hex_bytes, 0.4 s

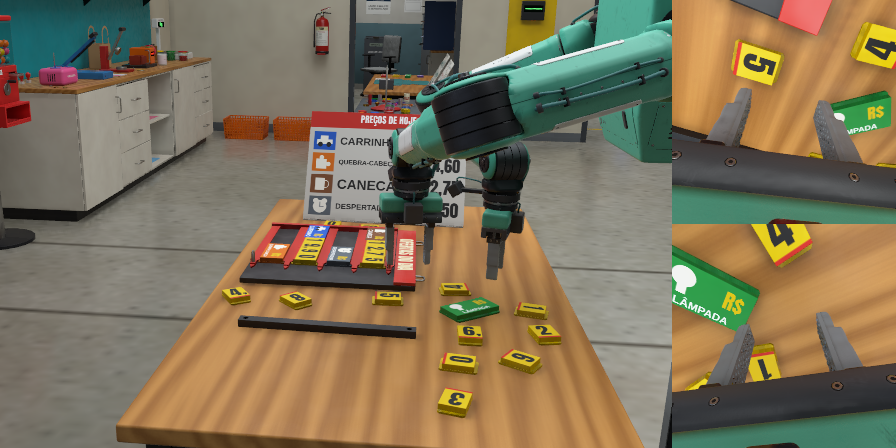R 313 476 1354, -1 100 1, 35 -1 94, 58. L 143 450 1331, 0 100 0, 100 0 6, 58. Base. Camera 1403, 0 28 96, 100 -1 0

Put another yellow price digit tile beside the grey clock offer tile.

8027F98028008008007857FA7FB803803808800785503A52898
